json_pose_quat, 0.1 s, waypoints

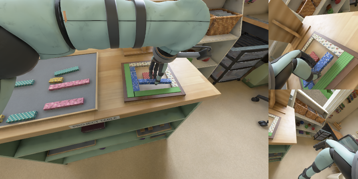R 405 -335 984, -1 10 -99, 82 -56 -7, 81, tips 13 -10 103, 18 89 104, 3 90 105. L 592 -79 829, -23 7 -97, -97 -13 22, 20, tips 13 -23 104, 18 -55 105, 4 -55 105. Base. Camera 325 -2 1092, 64 0 -77, 0 -100 0
{"right": {"position": [0.405, -0.335, 0.984], "rotation": [0.048, -0.884, -0.464, -0.020], "gripper": 0.081, "thumb": [0.013, -0.010, 0.103], "index": [0.018, 0.089, 0.104], "middle": [0.003, 0.090, 0.105]}, "left": {"position": [0.592, -0.079, 0.829], "rotation": [0.049, 0.743, -0.657, -0.112], "gripper": 0.020, "thumb": [0.013, -0.023, 0.104], "index": [0.018, -0.055, 0.105], "middle": [0.004, -0.055, 0.105]}, "base": [0.000, 0.000, 0.000]}

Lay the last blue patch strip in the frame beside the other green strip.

{"left": {"position": [0.591, -0.082, 0.828], "rotation": [0.050, 0.750, -0.650, -0.110], "gripper": 0.005, "thumb": [0.014, -0.032, 0.102], "index": [0.018, -0.049, 0.104], "middle": [0.004, -0.050, 0.103]}}
